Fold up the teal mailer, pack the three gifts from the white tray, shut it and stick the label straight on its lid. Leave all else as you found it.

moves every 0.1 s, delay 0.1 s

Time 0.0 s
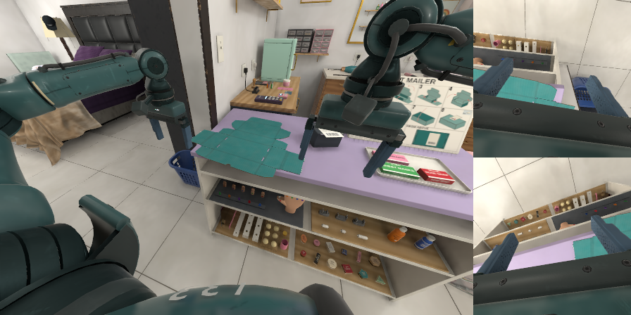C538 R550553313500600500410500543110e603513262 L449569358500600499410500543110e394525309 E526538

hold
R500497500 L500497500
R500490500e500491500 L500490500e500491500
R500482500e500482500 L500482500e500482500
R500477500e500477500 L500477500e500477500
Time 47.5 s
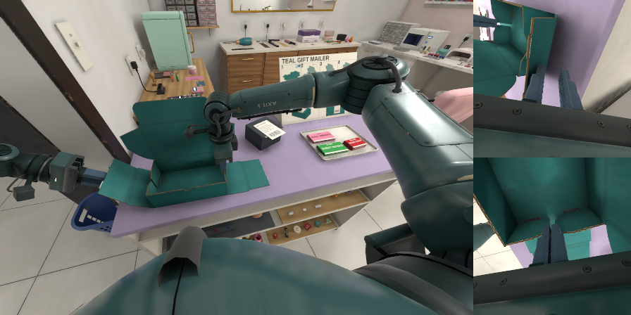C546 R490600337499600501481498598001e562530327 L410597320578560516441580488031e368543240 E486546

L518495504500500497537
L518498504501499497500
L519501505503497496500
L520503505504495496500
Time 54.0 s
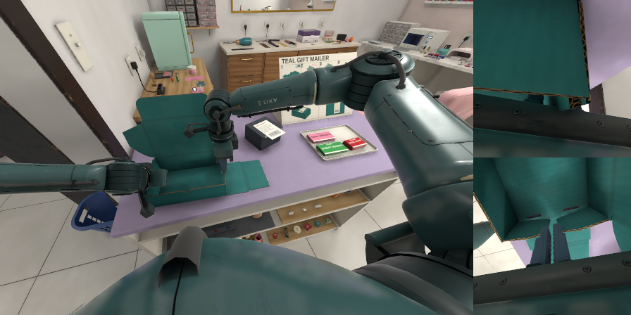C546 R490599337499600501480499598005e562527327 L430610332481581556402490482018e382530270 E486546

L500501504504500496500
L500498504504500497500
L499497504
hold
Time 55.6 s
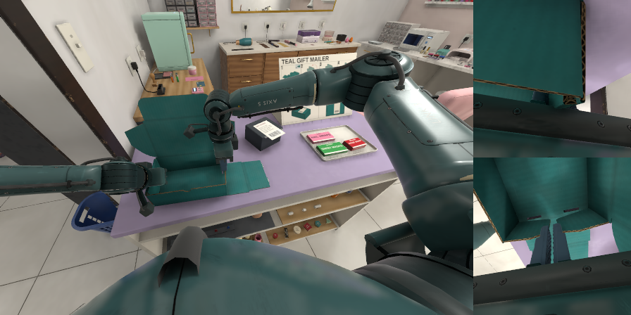C545 R490599337499600501480499598005e562528327 L431610333487581557402497482009e381531267 E486546

hold
hold
L498518499501500504510
L497518499501500506509
L496518499501499508500
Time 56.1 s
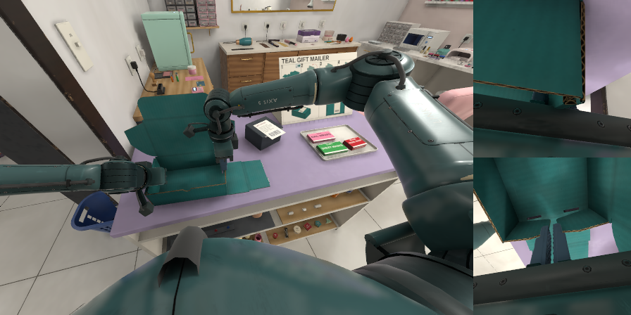C546 R490599337499600501480499598006e562528327 L431610333485581556402494483018e381531268 E486546

L496518500502499507500
L498518500502499505500
hold
hold
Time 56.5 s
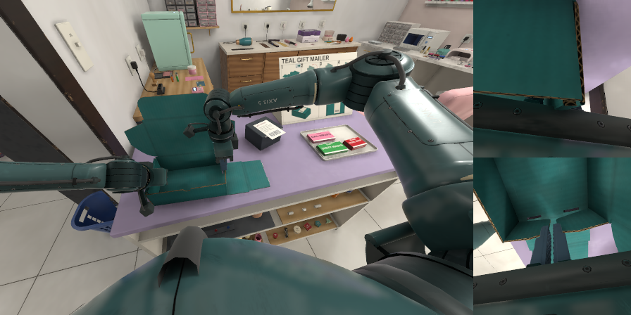C545 R490599337499600501480499598005e562528327 L430611332482581555402489483018e383531270 E486546

hold
hold
hold
hold
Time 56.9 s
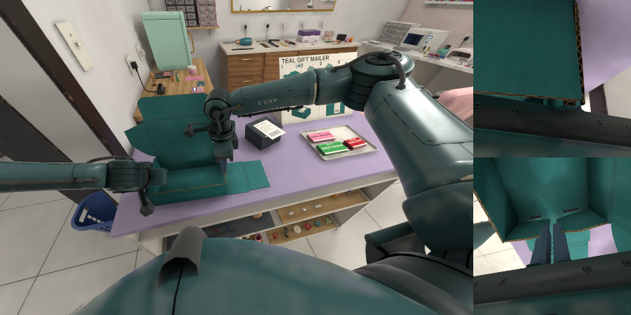C545 R490599337499600501480499598005e562528327 L430611332482581555402489483018e383531270 E486546

R501485501 L500511501504499499500
R504471502499498500500 L501505502505500496500e495503495
R511474504501489501500 L501498503505500494500
R519489504501478503494 L501494504505500494500
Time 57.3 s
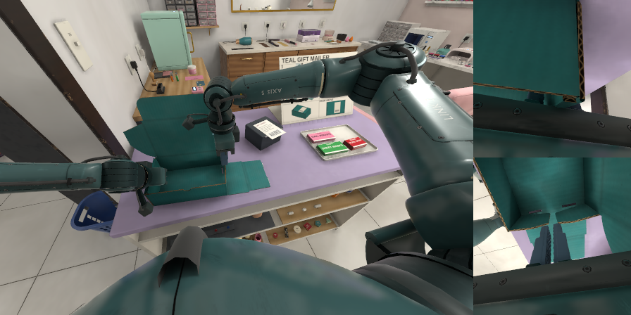C546 R493590337499600501473499596006e566524326 L431610332488582556401496483018e381530267 E486546

R525499505501471505500 L501495503
R531503505502467506500 L501497501
R534505505502465507500
R534506506502463507500 L500500501501500500482
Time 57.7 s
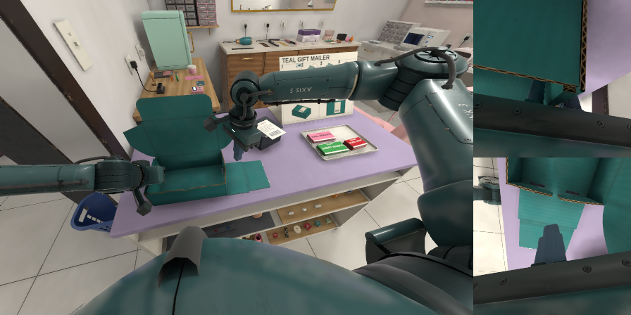C546 R505591339489599500433492573000e583527321 L431608333490580559401500483018e380530265 E486546

R534509506503464507500
R534513505504465507500
R535520505505465507500
R534526506506465508500e531515478
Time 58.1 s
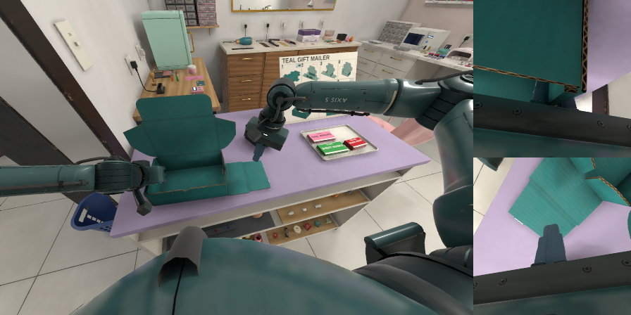C546 R518595341480598498408482534000e596532315 L431608333490580560401500483009e380531265 E486546

R534529506507466508500e529513477
R532528506507468508500
R520517503504479505500
R507506501
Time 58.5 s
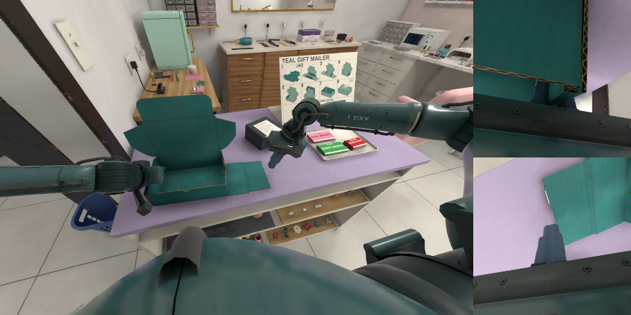C546 R533607343469595495406469485000e609539305 L431609333489580560401499483009e380531265 E486546

hold
hold
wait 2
L500500499
hold
